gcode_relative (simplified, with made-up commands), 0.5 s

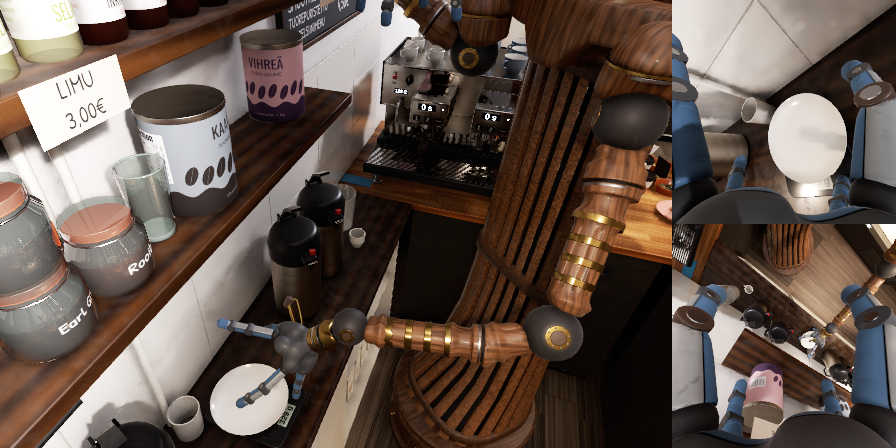R 387 -136 876, 0 2 -100, 80 61 2, 195, tips 0 -110 179, 109 0 179, 0 109 179, -109 0 179. L 857 67 140, 72 -39 -57, -51 -86 -7, 195, tips 0 110 179, 146 0 157, 0 -110 179, -146 0 157. Camera 949 747 1081, -33 -72 -61, -91 41 1

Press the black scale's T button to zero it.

T1 G91 G1 X0.4 Y-0.3 Z-0.1
T2 G91 G1 X-0.1 Y-0.3 Z-7.5
T2 M100 (ring) -0.7 -0.2 0.0
